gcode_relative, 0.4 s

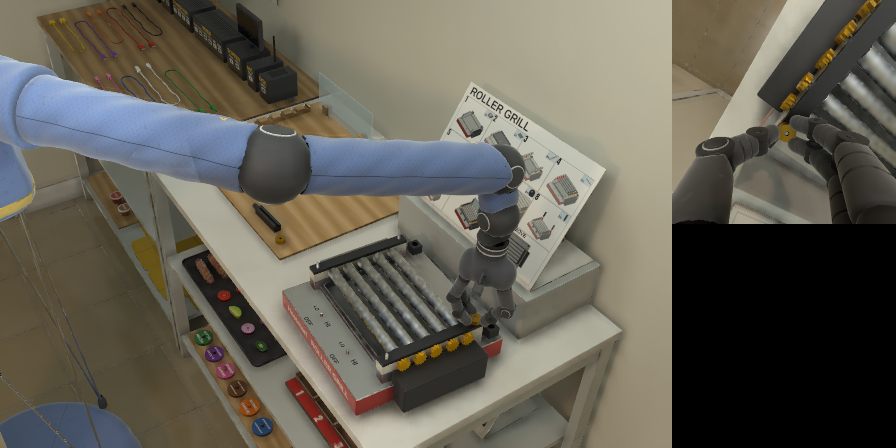R 770 -845 1016, -1 3 -100, -41 91 3, 11, tips 0 -17 175, 15 17 177, -15 16 177. Base. Camera -150 -1535 2160, 48 61 -63, 78 -62 0

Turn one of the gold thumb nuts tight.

G91 G1 X-2.8 Y-0.1 Z0.4 A-0.1 B0.2 C-41.0 S0.0
M100 (index) 0.0 1.1 0.7
